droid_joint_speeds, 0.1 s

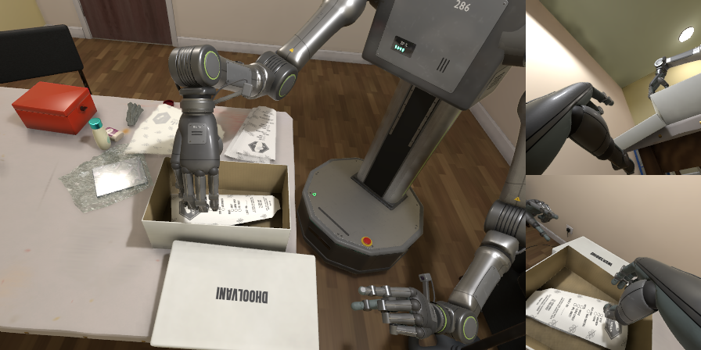R joints 61 4 64 33 -93 -27, 794 -37 866, -7 -1 -100, 60 80 -5, 49, tips 19 40 148, 25 107 149, 5 107 149, -15 107 145, -32 109 129. L joints 8 24 72 156 -53 -115, 658 321 738, 72 -67 -19, -25 0 -97, 77, tips 18 10 148, 25 -122 149, 7 -48 76, -12 -44 70, -25 -45 64. Torso joints 609. Camera 997 336 1367, -46 -49 -74, -78 62 7

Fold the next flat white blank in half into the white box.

[0.18, 0.00, -0.36, -0.26, -0.32, 0.04, 0.57, -0.012, -0.028, 0.001, -0.002, -0.020, 0.001, 0.008, -0.025, 0.007, 0.002, -0.024, 0.006, 0.000, -0.032, 0.011, 0.00, 0.00, -0.01, 0.00, 0.00, 0.00, 0.33, 0.000, 0.000, 0.000, 0.000, 0.000, 0.000, 0.000, 0.000, 0.000, 0.000, 0.000, 0.000, 0.000, 0.000, 0.000, 0.000]
